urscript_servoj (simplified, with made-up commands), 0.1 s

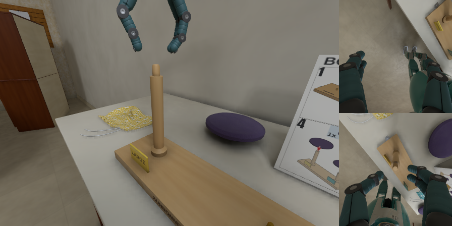R joints 137 30 -112 73 137 -74 130, 495 28 286, -2 2 -100, 27 -96 -2, 52, tips 0 -35 145, 12 34 146, -12 34 147. L joints 9 132 18 111 -47 85 -60, 351 344 353, 0 0 -100, 1 -100 0, 126, tips 0 75 145, 12 -74 147, -12 -74 147. Torso joints 462. Base. Head 0 23. Camera 199 0 265, 92 0 -39, 0 -100 0
right: servoj([2.3979, 0.5167, -1.9605, 1.2700, 2.3873, -1.2956, 2.2649])
right: rq_move(150)
right: set_thumb([0.000, -0.035, 0.145])
right: set_index([0.012, 0.034, 0.146])
right: set_middle([-0.012, 0.034, 0.147])
left: servoj([0.1604, 2.3032, 0.3142, 1.9370, -0.8258, 1.4787, -1.0389])
left: rq_move(0)
left: set_thumb([0.000, 0.075, 0.145])
left: set_index([0.012, -0.074, 0.147])
left: set_middle([-0.012, -0.074, 0.147])
set_torso([0.462])
set_base([0.000, 0.000, 0.0000])
set_head([0.0022, 0.4060])

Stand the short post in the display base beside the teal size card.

right: servoj([2.3864, 0.5779, -1.8995, 1.2588, 2.3475, -1.3957, 1.9625])
right: set_thumb([0.000, -0.034, 0.146])
right: set_index([0.012, 0.035, 0.147])
left: servoj([0.1598, 2.3038, 0.3143, 1.9381, -0.8257, 1.4783, -1.0378])
set_base([0.000, 0.000, -0.0001])
